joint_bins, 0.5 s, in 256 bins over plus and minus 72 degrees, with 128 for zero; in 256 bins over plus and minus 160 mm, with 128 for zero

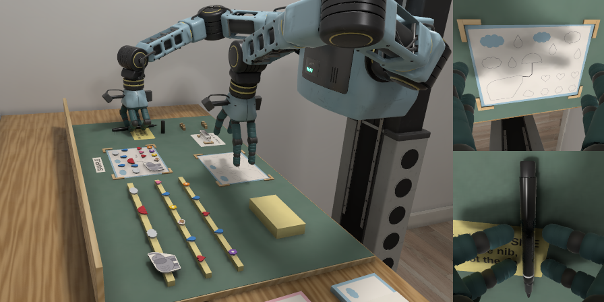R joints 92 59 -109 84 -87 73 -72, 513 -361 4, 0 0 -100, 12 -99 0, 22, tips 19 -19 109, 19 19 109, -19 19 108, -19 -19 108. L joints 114 25 -115 122 -78 55 0, 347 0 85, 0 -21 -98, 1 -98 21, 112, tips 19 66 131, 19 -66 131, -19 -66 131, -19 66 131. Torso joints 632. Base. Camera 737 875 451, -36 -85 -37, -93 37 5

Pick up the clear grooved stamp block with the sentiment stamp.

141 133 131 137 131 142 131 52 128 128 128 128 128 128 128 128 129 128 128 128 128 128 128 128 128 128 128 255 128 128 128 128 128 128 128 128 128 128 128 128 129 128 128 128
